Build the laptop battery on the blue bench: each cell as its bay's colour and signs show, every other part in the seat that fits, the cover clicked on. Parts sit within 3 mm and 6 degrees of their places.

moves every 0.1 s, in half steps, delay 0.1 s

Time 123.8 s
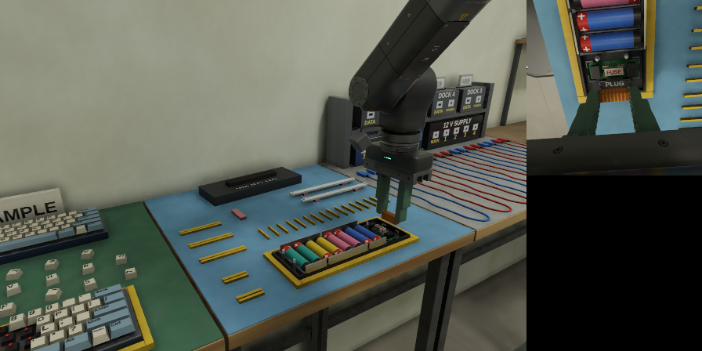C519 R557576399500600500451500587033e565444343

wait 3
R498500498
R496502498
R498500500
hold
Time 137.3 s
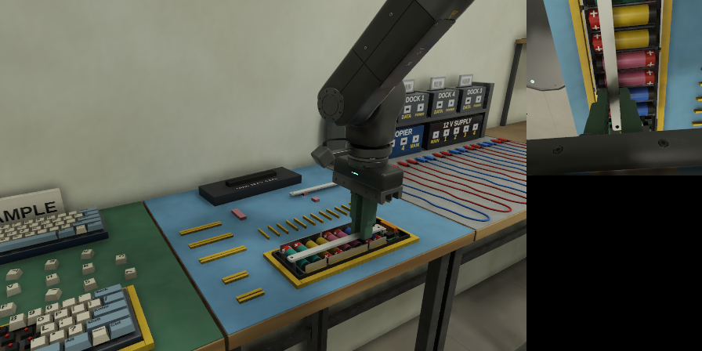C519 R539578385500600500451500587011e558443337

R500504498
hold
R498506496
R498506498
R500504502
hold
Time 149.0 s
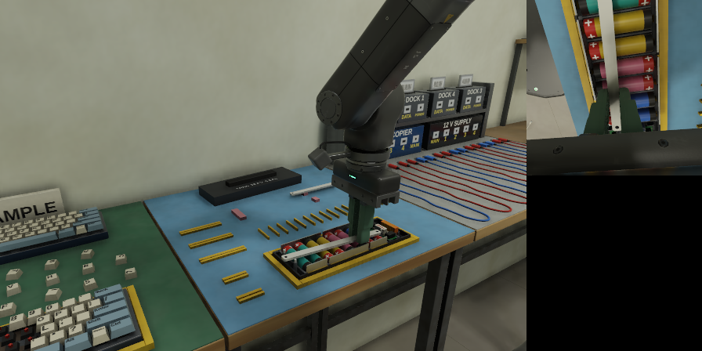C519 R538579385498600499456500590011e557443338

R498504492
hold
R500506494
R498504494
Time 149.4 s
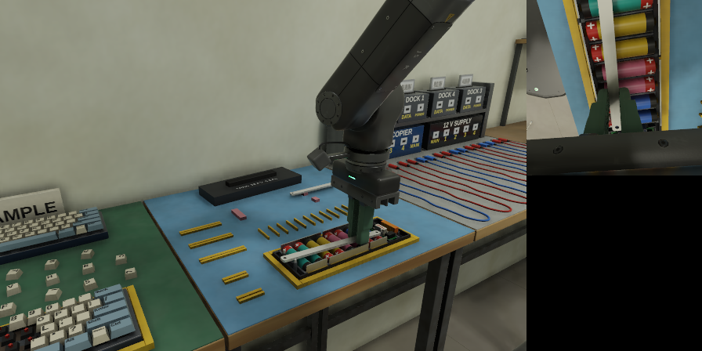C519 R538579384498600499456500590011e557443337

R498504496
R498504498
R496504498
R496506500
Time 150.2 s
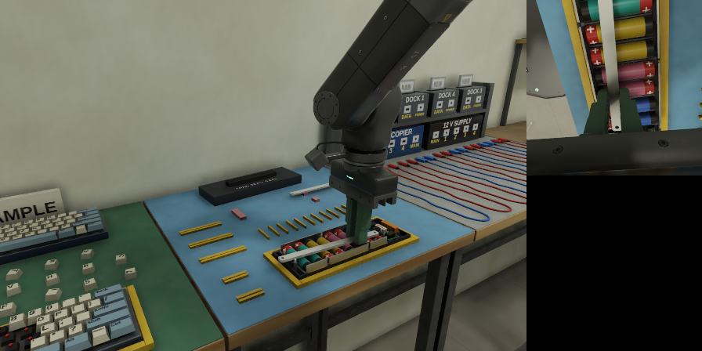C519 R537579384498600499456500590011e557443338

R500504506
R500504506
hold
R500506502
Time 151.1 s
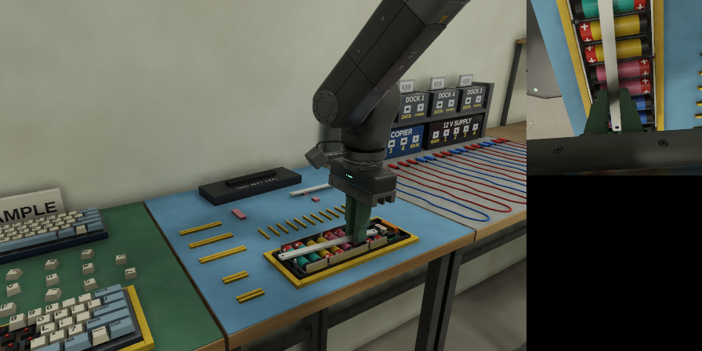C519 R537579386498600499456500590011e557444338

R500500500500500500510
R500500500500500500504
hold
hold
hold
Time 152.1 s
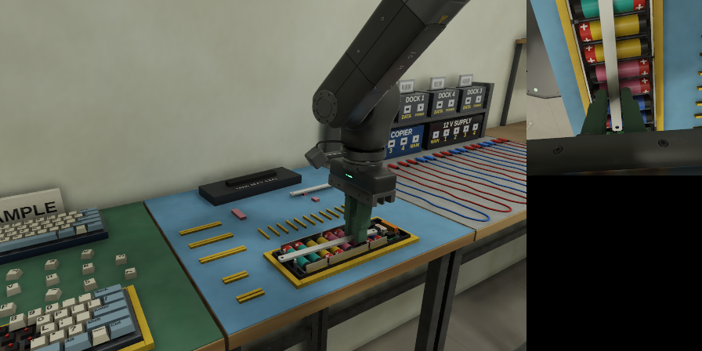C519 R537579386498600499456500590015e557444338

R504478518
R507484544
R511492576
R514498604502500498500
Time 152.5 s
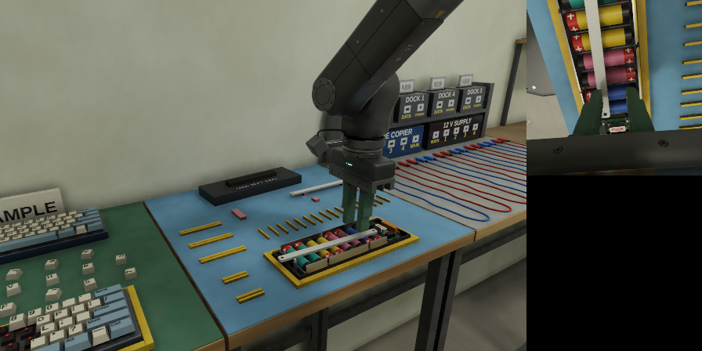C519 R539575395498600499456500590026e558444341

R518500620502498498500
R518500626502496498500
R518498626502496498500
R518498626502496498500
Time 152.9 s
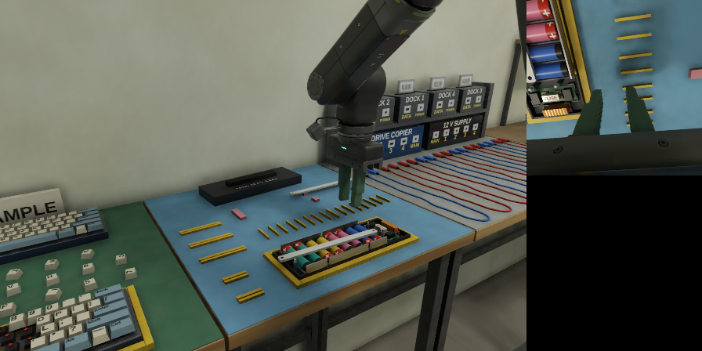C519 R542576422499600499454500589026e557451358

R518500626502496500500
R518504626
R518506620502498500500
R516506610
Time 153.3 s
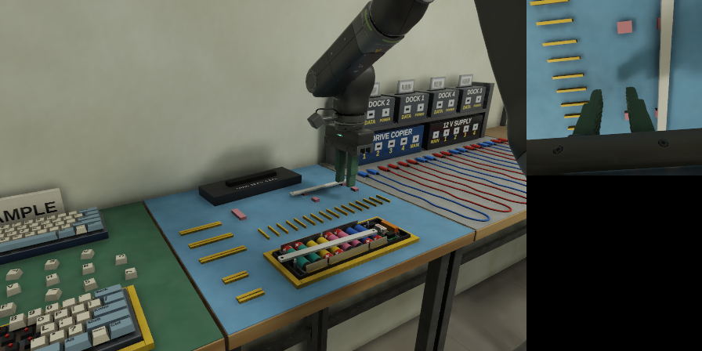C519 R546576449500600500452500588026e557463375

R511504584502500498500
R507502550
R502500522
hold
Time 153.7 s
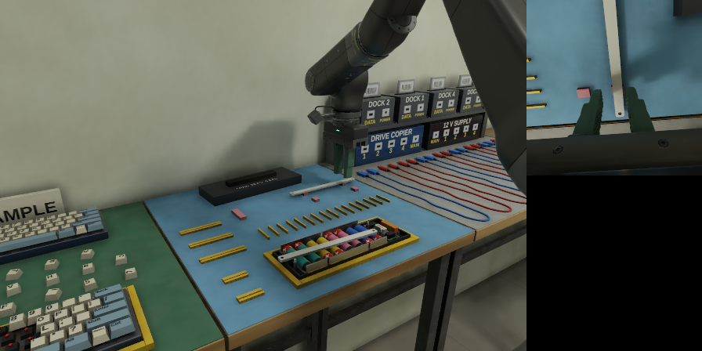C519 R548577462500600500452500588026e557470383

R500500498
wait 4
R498498496
hold
hold
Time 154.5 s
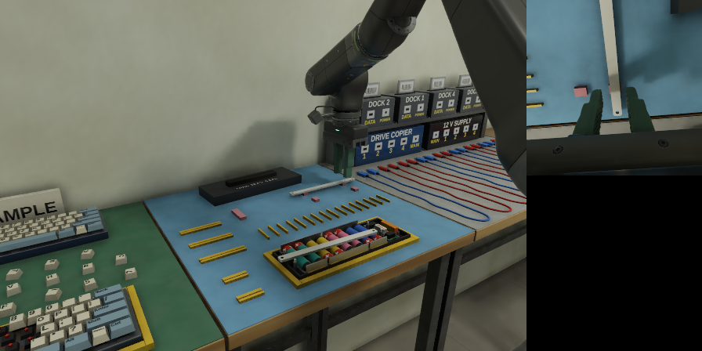C519 R548577462500600500452500588026e557470383

hold
R498506498
R496512498
R494516496
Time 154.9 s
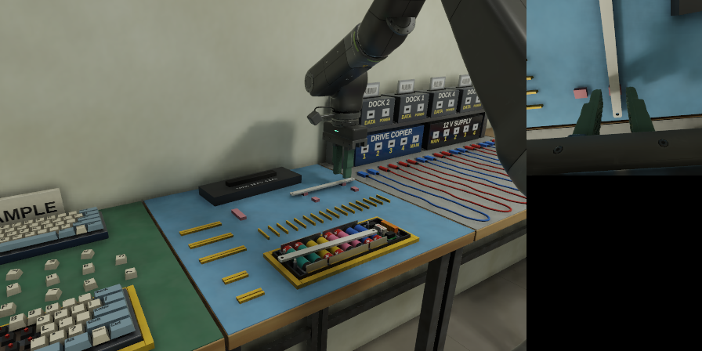C519 R547579462500600500452500588026e556471383

R496516496
R498514496
R500510498
hold
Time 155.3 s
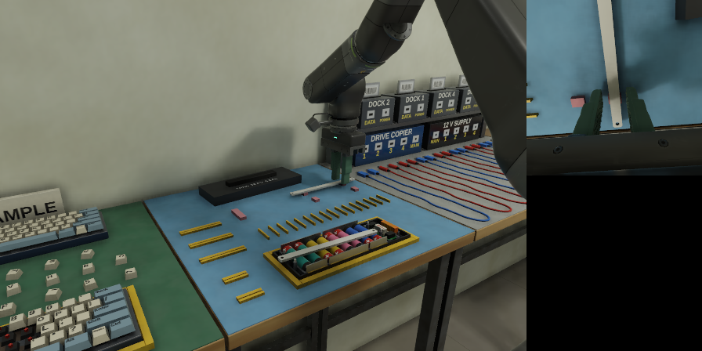C519 R547582461500600500452500588026e556472384

R500502498500500500481
R500500498
hold
hold
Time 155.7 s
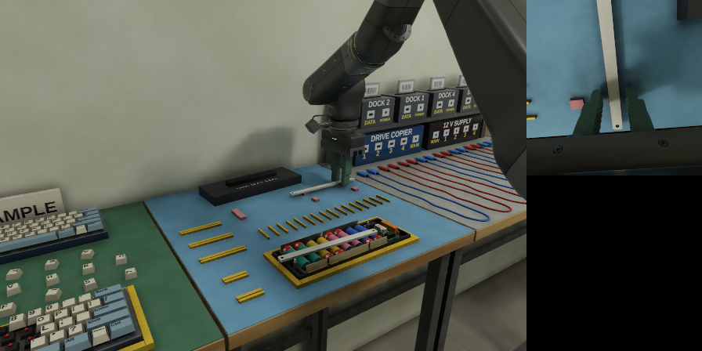C519 R547583461500600500452500588012e555472385

hold
hold
R500496498
R500482496500500500504
R500466490
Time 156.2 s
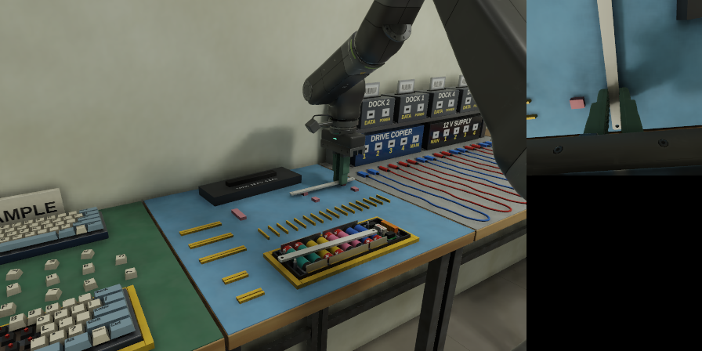C519 R547581461501600500452500588011e556472384

R495462470
R491470444
R486482414
R482492392
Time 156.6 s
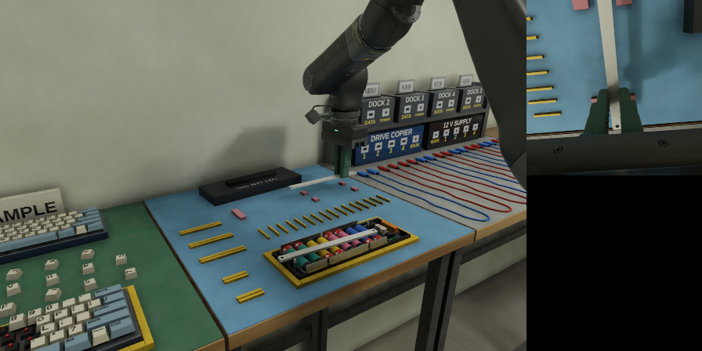C519 R545575450500600500452500588011e556463375

R480498384
R480500382
R482500382
R482498382
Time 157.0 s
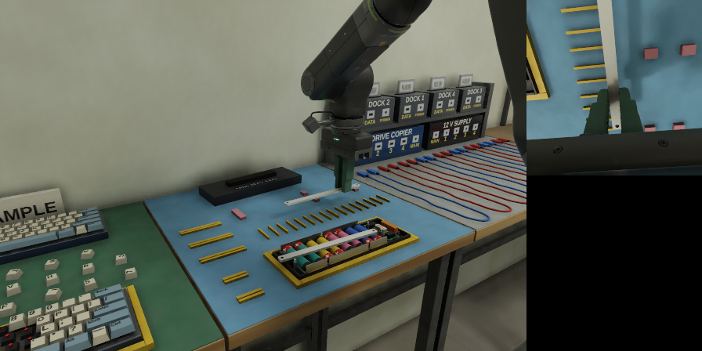C519 R541575425501600501452500588011e555453360

R482498382
R482500384
R482500392
R484498406
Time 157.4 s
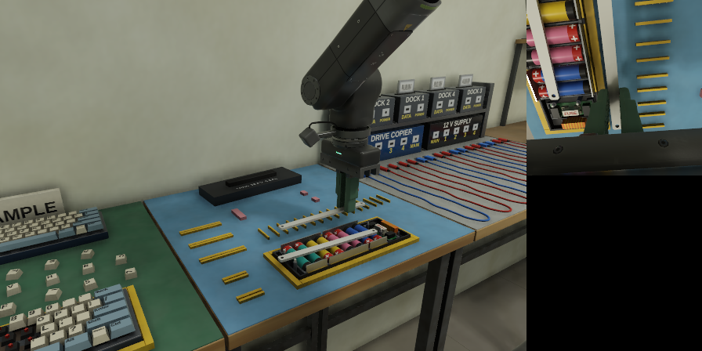C519 R536575401501600501452500588011e556446345

R491498434
R495500464
hold
hold
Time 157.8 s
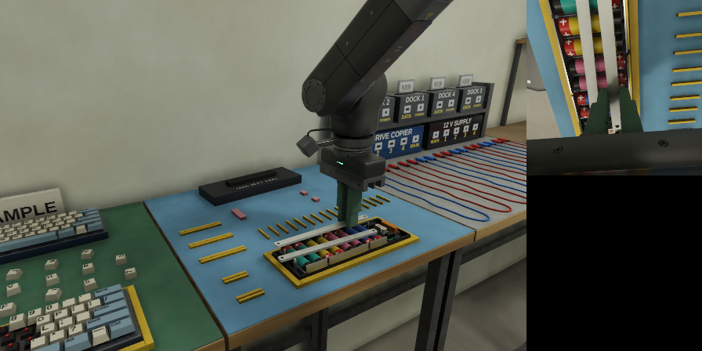C519 R535575392501600500452500588011e557444339

R502498500
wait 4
R502500500
hold
hold
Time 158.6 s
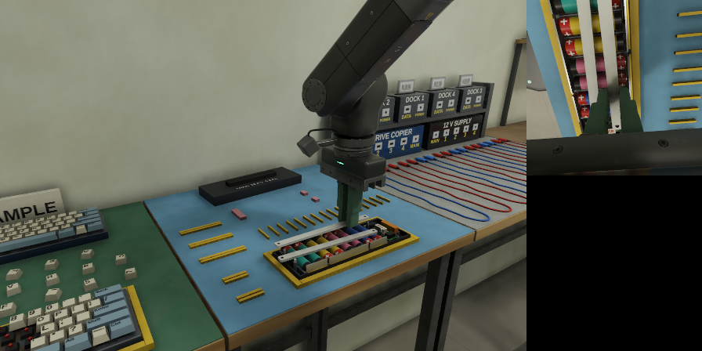C519 R535575392501600500452500588011e557444339

hold
R502504498500498502500
R502510498
R502512500
R500510500
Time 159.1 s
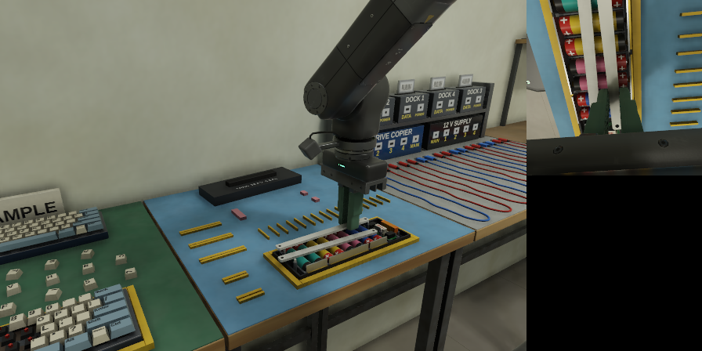C519 R535577392500600500451500587011e556444340

R502506498
R502504498500498500500
R502504500500500498500
R500504500502504498500
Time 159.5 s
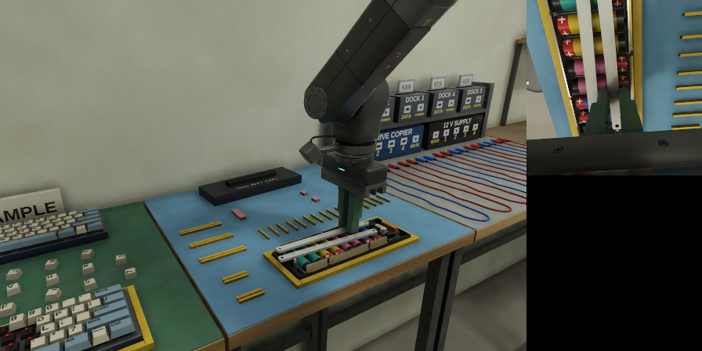C519 R535579392500600500451500587011e555445341

hold
R500502498500500500500
R502502498500498500500
hold
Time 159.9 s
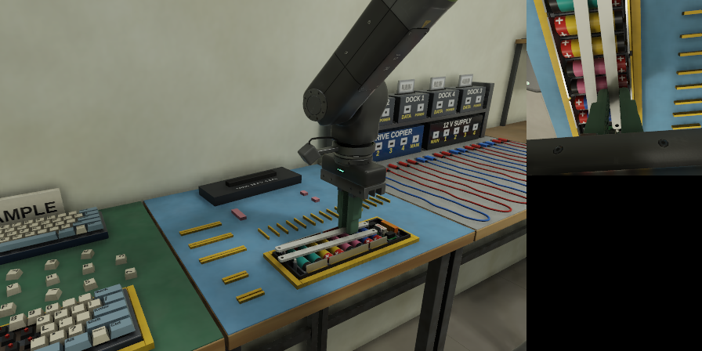C519 R535579392500600500452500588011e555445341

hold
R502502498500500500510
R500500500500500500504
hold
R500496500500500500527
R500482500
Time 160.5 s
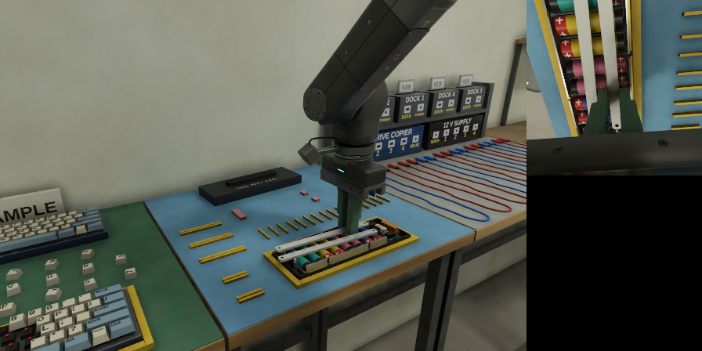C519 R535579392500600500452500587021e555445341

R496468506
R480464528
R463470557500498500500
R445484583
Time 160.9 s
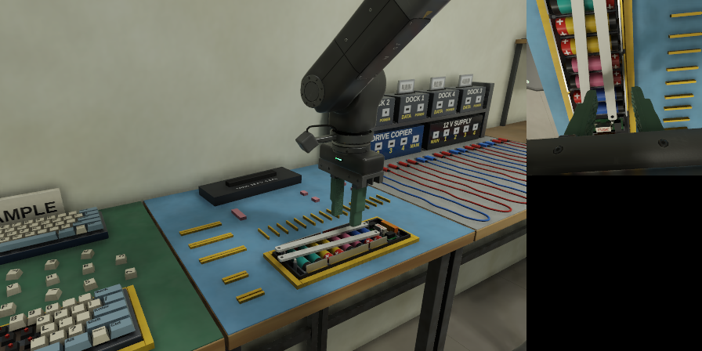C519 R532573396500600501451499587038e556445341

R434494601500496500500
R426500609500496500500
R426500609500496500500
R428500607500494500500
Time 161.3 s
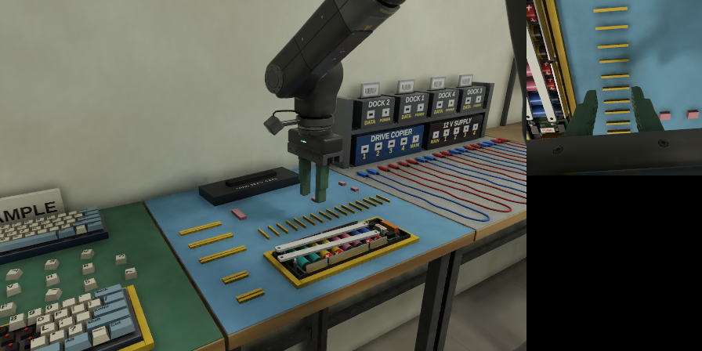C519 R518571418500600500449500586038e545454356

R428498609
R428498609502496502500
R428498607
R432498601502498502500
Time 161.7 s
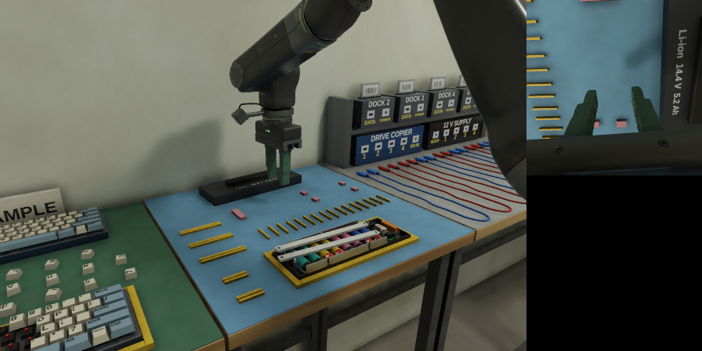C519 R502571442500600500446501584038e535469371

R440498589
R461498561
R481498530
R492496510
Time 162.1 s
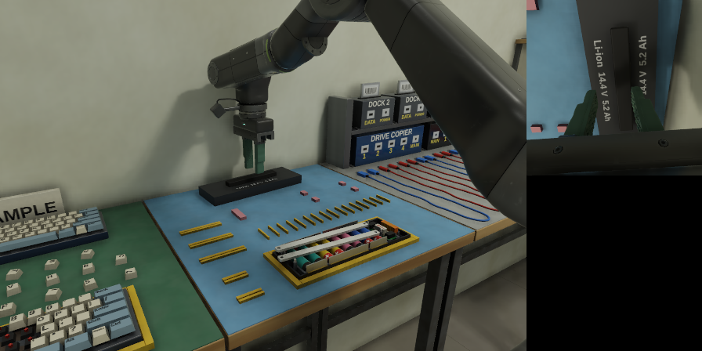C519 R491572458500600500446500584038e529482380

hold
hold
hold
R506498490500500500480
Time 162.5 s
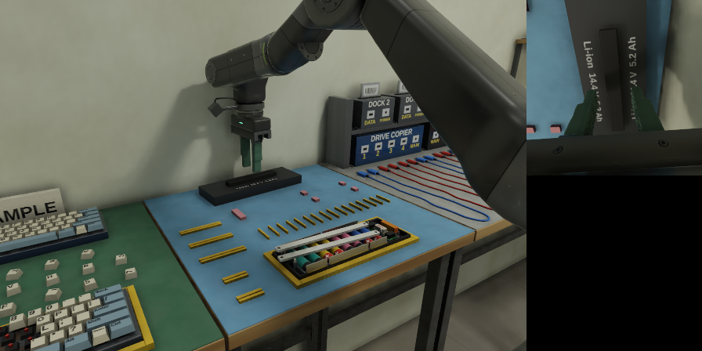C519 R491571459500600500446500584038e529483380

R516498476
R533498447500502500500
R551500417500504500500
R564500395500506500500
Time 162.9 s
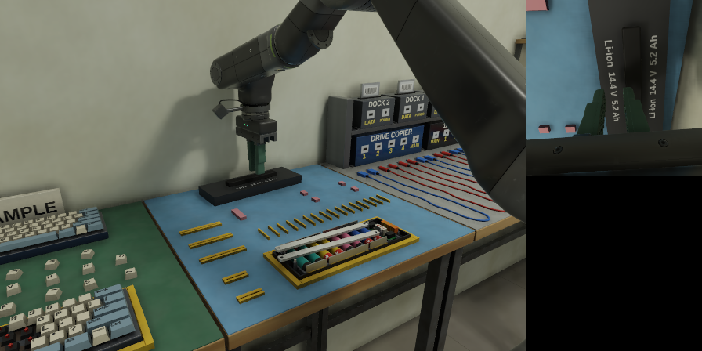C519 R497572449500600500447500585018e533472373

R570500387500510500500
R572502383500510500500
R572504383498512498500
R572504381498512498500
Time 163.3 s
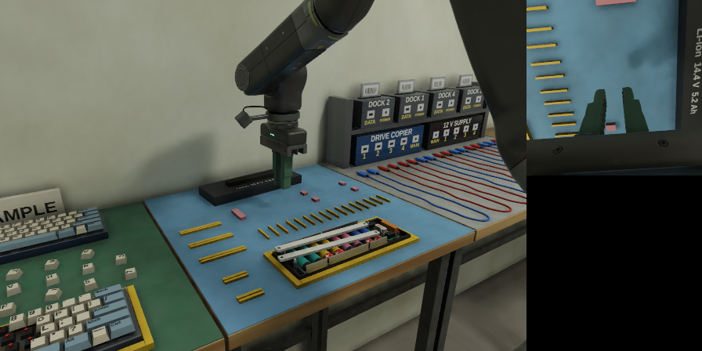C519 R512572424500600501453499589018e543456358

R572504381498510500500
R572502383500508500500
R570502385500506498500
R566502391
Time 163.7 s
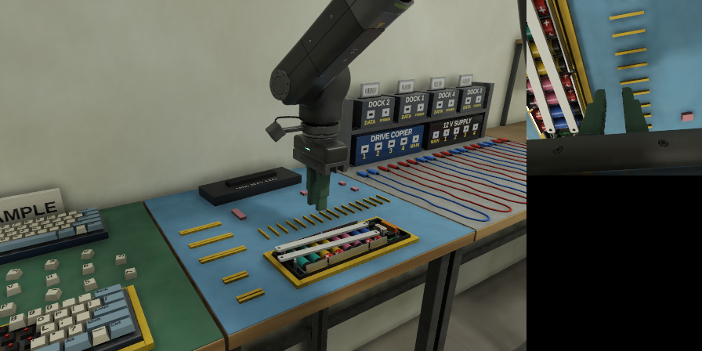C519 R527573399500600501459499591018e553446342

R558502405498502500500
R541500435
R521500466
R508500486
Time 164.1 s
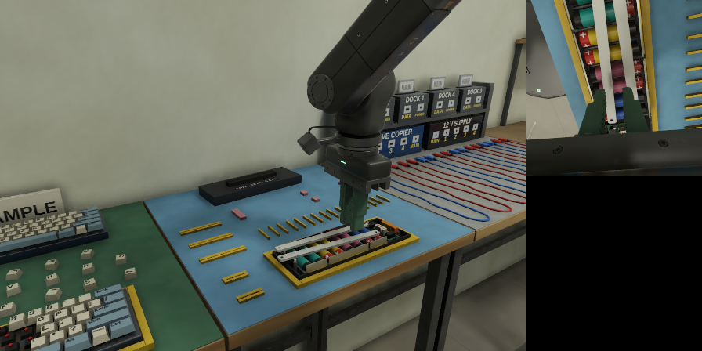C519 R536573384500600501460499592018e560442333

hold
hold
hold
R500506500
R500514500
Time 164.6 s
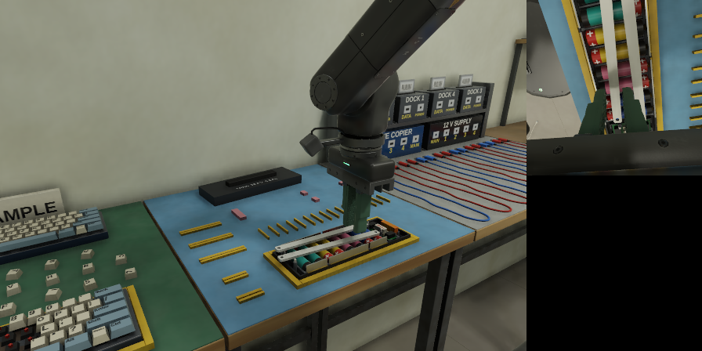C519 R536574384500600500460500592018e560442333

R500520500
R500520498
R500516498
R500510500
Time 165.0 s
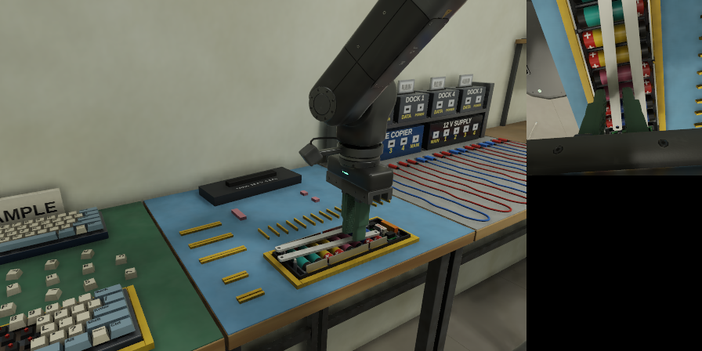C519 R536578384500600500460500592018e557443336

R500504500
R502502500
R502500498500500500489
hold
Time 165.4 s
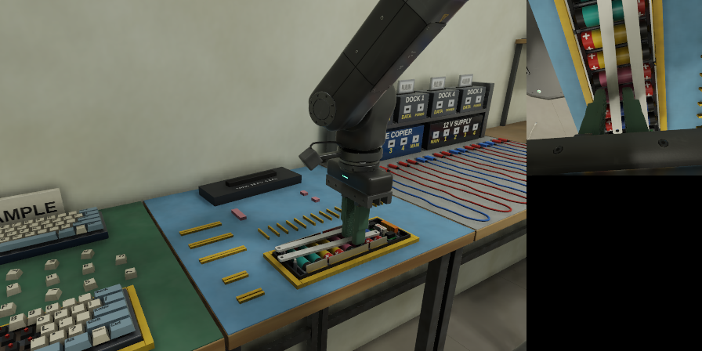C519 R536579384500600500460500592018e556443337

hold
R500500500
hold
hold
R502498500
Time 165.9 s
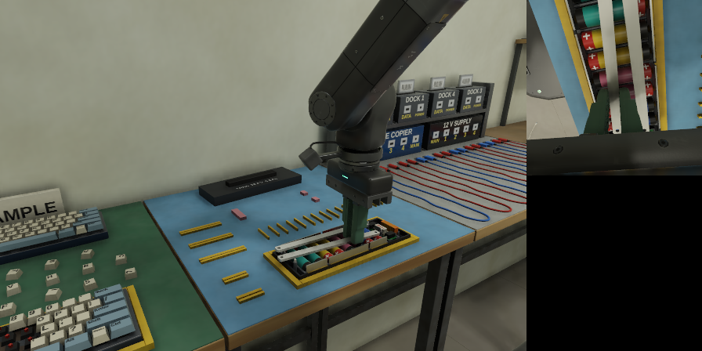C519 R536579384500600500460500592011e556443337

R504486500500496500500
R510476502500492500504
R516480502500488500500
R520492504500486500500
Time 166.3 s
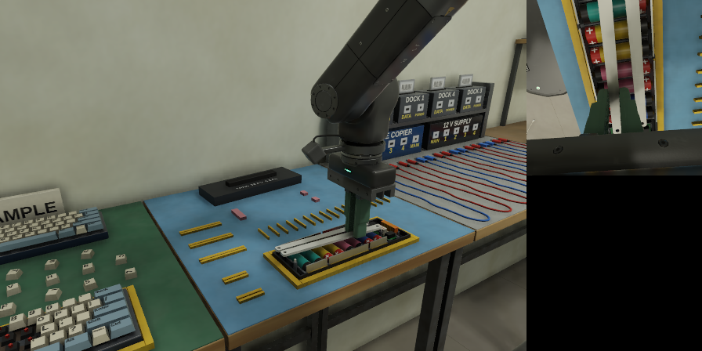C519 R537575385500600500455500589011e559442335

R514498502
R506498500
hold
hold
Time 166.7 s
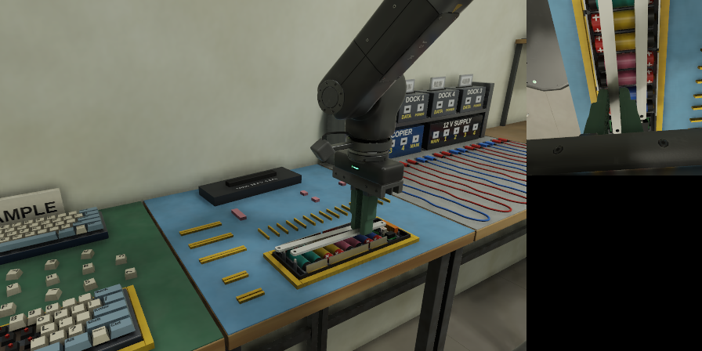C519 R539575385500600500452500588011e560442334

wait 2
R500506500500498500500
R500512500
R500512500
R500508500
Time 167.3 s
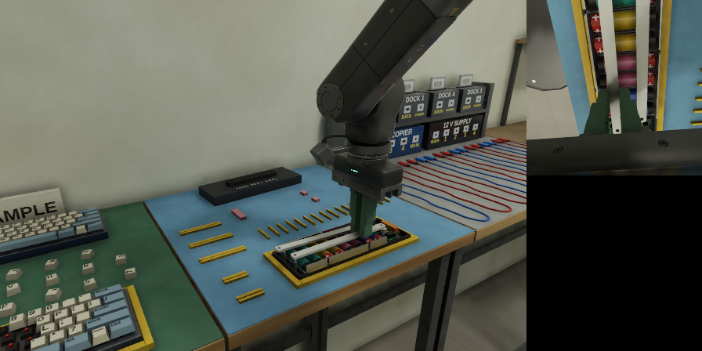C519 R539577385500600500451500587011e559443336

R502506500500498500500
R502506498
R500506500500502500500
R500504500502504500500
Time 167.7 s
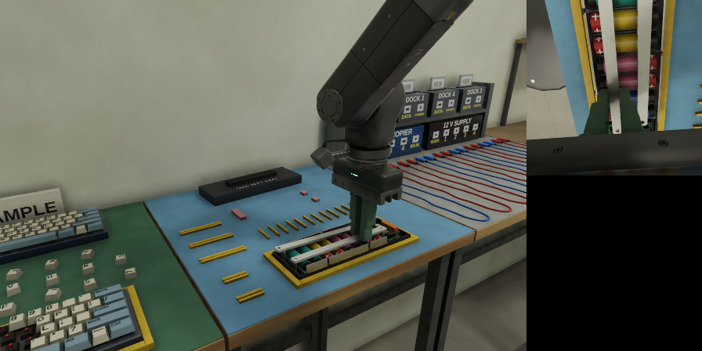C519 R539579385500600500451500587011e558443337

R500502500
R500502500500500500500
R500502500500498500500
hold
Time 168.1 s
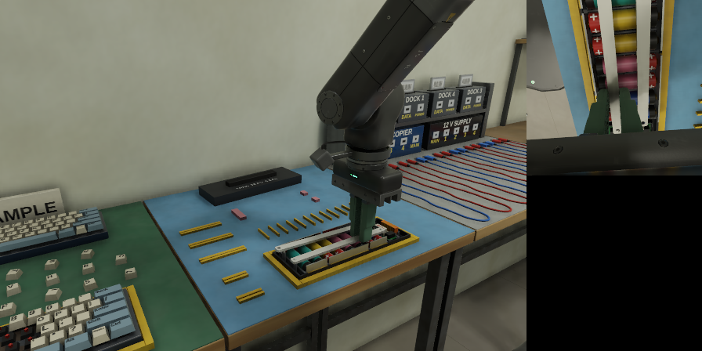C519 R539579385500600500451500587011e558443337

hold
R500500500500500500510
R500500500500500500504
hold
R500496500
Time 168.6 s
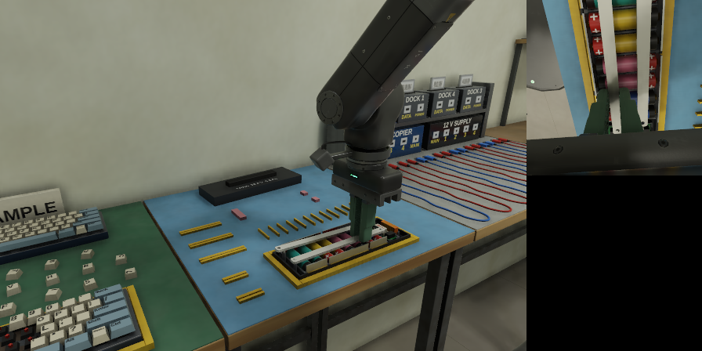C519 R539579385500600500451500587021e558443337

R500482500
R496470504
R484470516
R474480528
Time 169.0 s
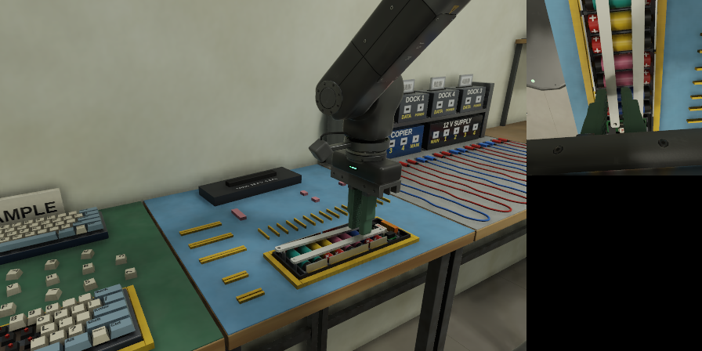C519 R538574387500600500451500587015e560442335

R474490526
R482496518
R492500508
hold
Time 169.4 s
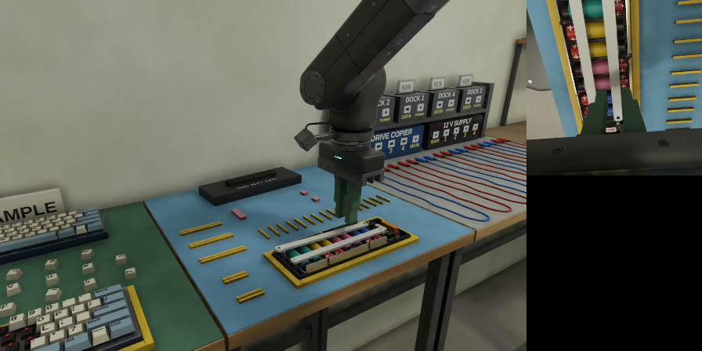C519 R533573391500600500451500587015e558443337

hold
hold
R500506498498502504500
R500514498496502506500
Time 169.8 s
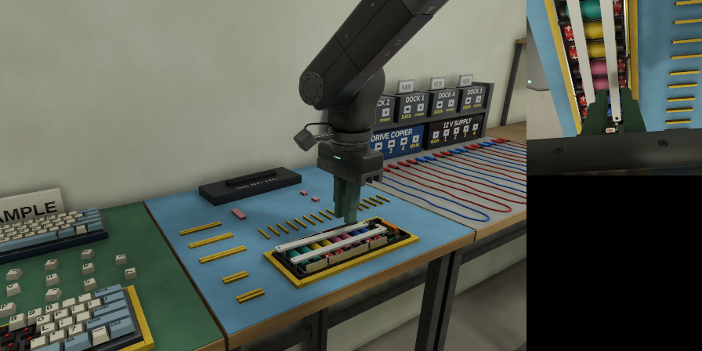C519 R533573391499600500452500588015e558443337

R500520500
R500520500
R502516498
R502510498
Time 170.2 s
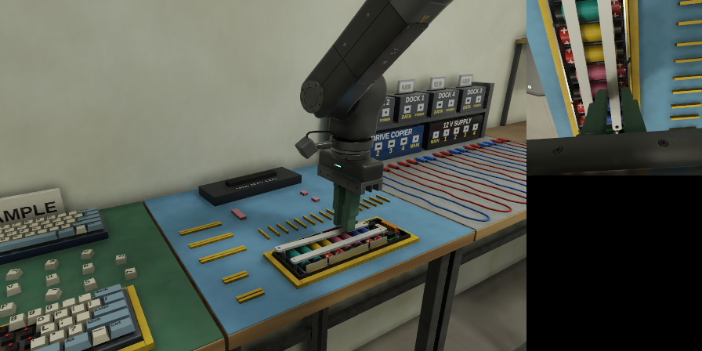C519 R533577391498600498452500588015e556445341

R500506500
hold
hold
R502500498500500502492
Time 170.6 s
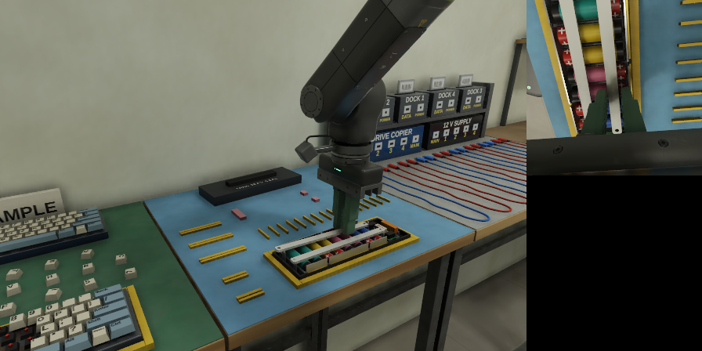C519 R533578391498600498452500588015e555445341

hold
hold
hold
hold
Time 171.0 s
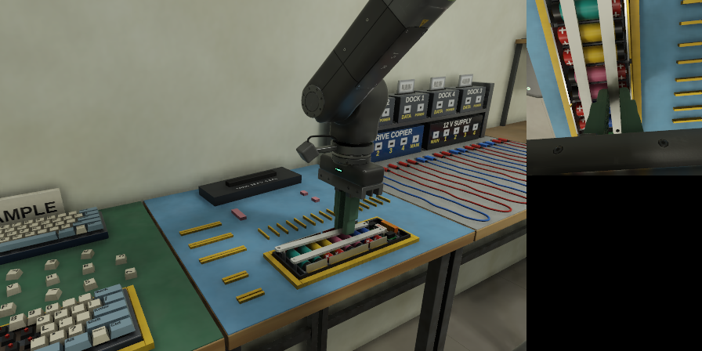C519 R533579391497600498452500588011e555445341

hold
R502496498
R504486500500500498504
R506476502502500498500
R508480502502500496500
R512492502502500496500
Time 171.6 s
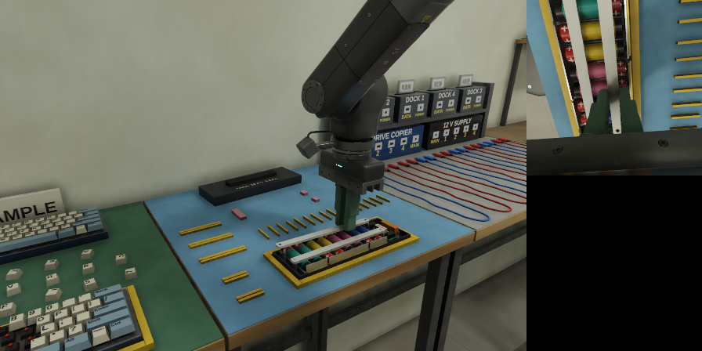C519 R534575392498600499452500588011e557444339

hold
hold
hold
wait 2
R502504500
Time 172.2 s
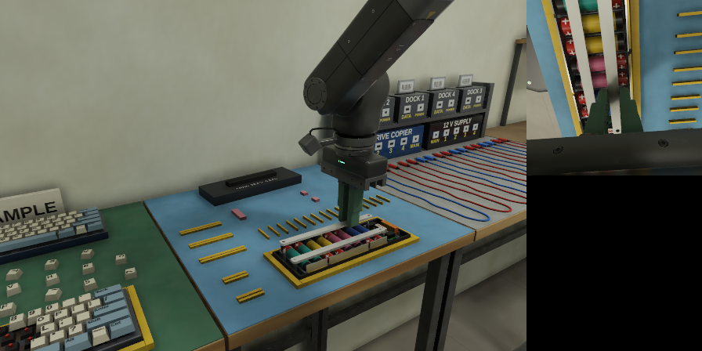C519 R535575392500600500452500588011e557444339

R502510500
R500512500
R500510500502498500500
R502508498
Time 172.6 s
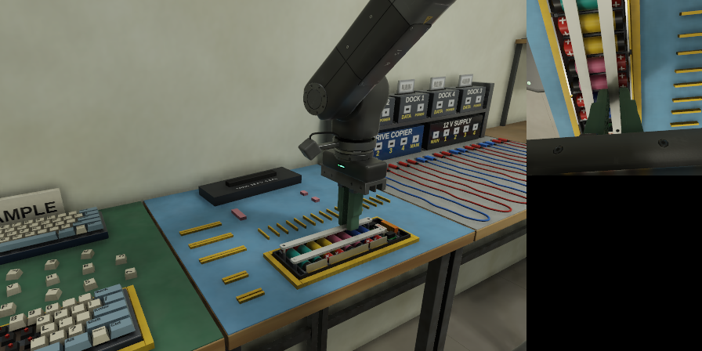C519 R535577392500600500451500587011e556445341

R502506496500498500500
R500504498500500500500
R500502502500504500500
R500502500500502500500
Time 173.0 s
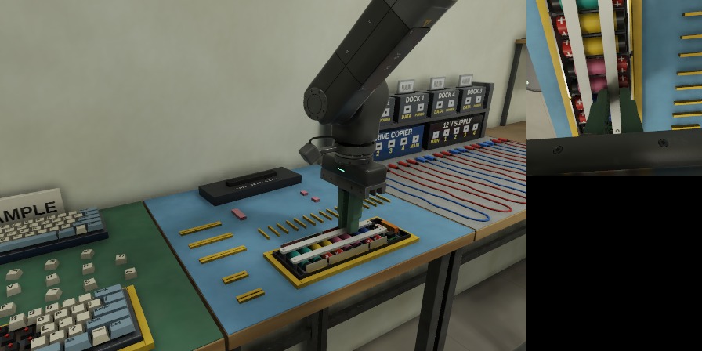C519 R535579392500600500452500588011e555445341

hold
hold
R502500498
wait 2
R500500500500498500510
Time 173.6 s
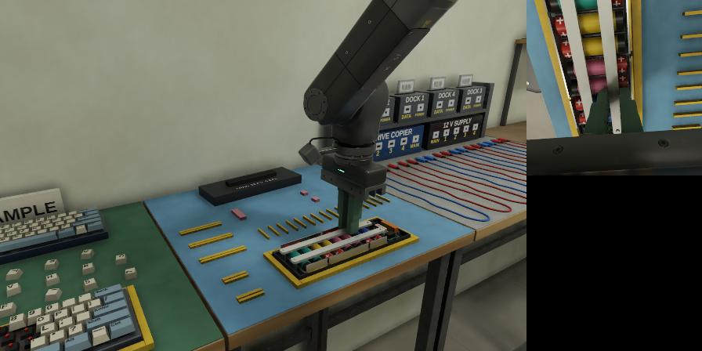C519 R535579392500600500452500588011e555445341

R500500500500498500504
hold
hold
R500498500
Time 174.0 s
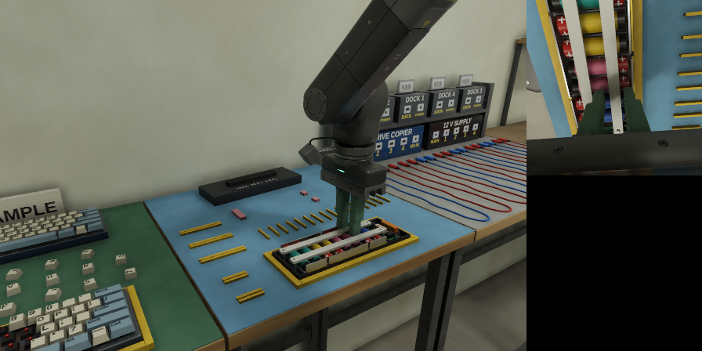C519 R535579392500600500451500587021e555445341

hold
hold
hold
R502496498500500500523
